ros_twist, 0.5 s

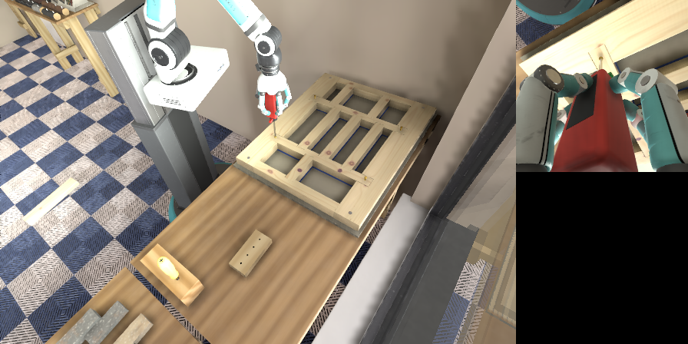R 437 6 202, 0 -1 -100, 99 -12 0, 40, tips 0 -30 147, 25 -8 146, 16 22 147, -16 22 146, -27 -9 146. Base. Camera 782 -794 900, -32 55 -77, 92 37 -11

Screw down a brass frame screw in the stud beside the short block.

twist: {linear: {x: 0.001, y: 0.001, z: -0.003}, angular: {x: 0.00, y: 0.00, z: 0.00}}
gripper: {position: 0.024}
thumb: {thumb_x: 0.000, thumb_y: 0.000, thumb_z: 0.000}
index: {index_x: 0.000, index_y: 0.000, index_z: 0.000}
middle: {middle_x: 0.000, middle_y: 0.000, middle_z: 0.000}
ring: {ring_x: 0.000, ring_y: 0.000, ring_z: 0.000}
little: {little_x: 0.000, little_y: 0.000, little_z: 0.000}
cmd_vel: {linear: {x: 0.000, y: 0.000}, angular: {z: 0.000}}
